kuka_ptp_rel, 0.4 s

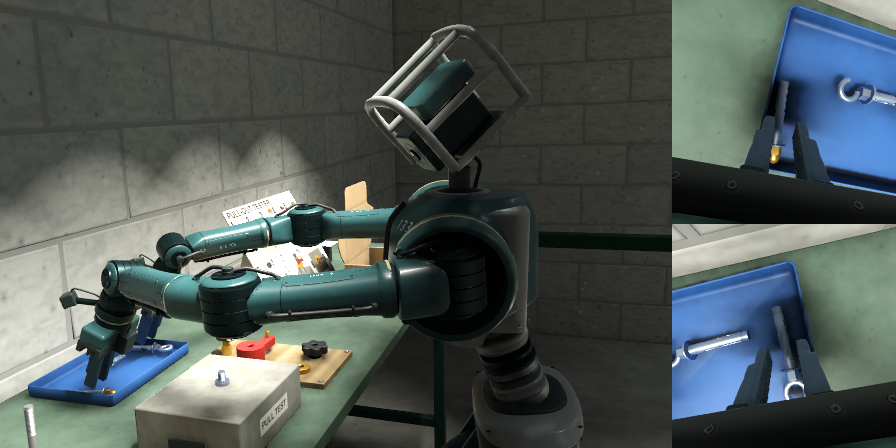R joints 88 13 -92 51 -109 70 51, 691 -123 46, 41 -7 -91, -16 -99 0, 28. L joints 86 13 -89 52 -105 67 34, 686 94 46, 40 -8 -91, -13 -99 3, 21. Torso joints 351. Base. Camera 77 1103 509, 15 -97 -18, -99 -15 -4

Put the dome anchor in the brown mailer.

R: PTP_REL {A1 -1.11, A2 -0.65, A3 -0.33, A4 -0.99, A5 -0.48, A6 -1.14, A7 0.09}
L: PTP_REL {A1 -0.88, A2 -0.50, A3 -0.31, A4 -0.58, A5 -0.42, A6 -0.94, A7 0.15}
